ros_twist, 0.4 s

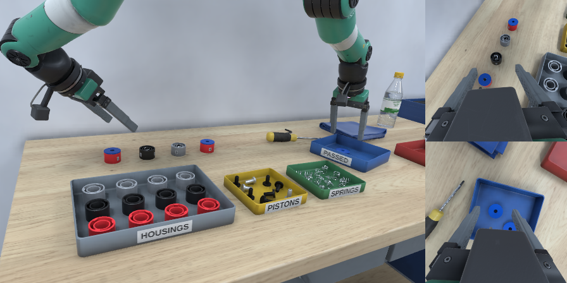R 211 -493 68, 21 -30 -93, -81 -58 0, 67. L 173 139 112, 45 -56 -69, -78 -63 1, 80. Base. Camera -533 108 328, 91 -25 -34, -23 -97 7

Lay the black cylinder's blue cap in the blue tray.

right_twist: {linear: {x: -0.008, y: 0.012, z: 0.107}, angular: {x: -0.24, y: -0.18, z: 0.00}}
right_gripper: {position: 0.080}
left_twist: {linear: {x: 0.000, y: 0.000, z: 0.000}, angular: {x: 0.00, y: 0.00, z: 0.00}}
left_gripper: {position: 0.080}
cmd_vel: {linear: {x: 0.000, y: 0.000}, angular: {z: 0.000}}
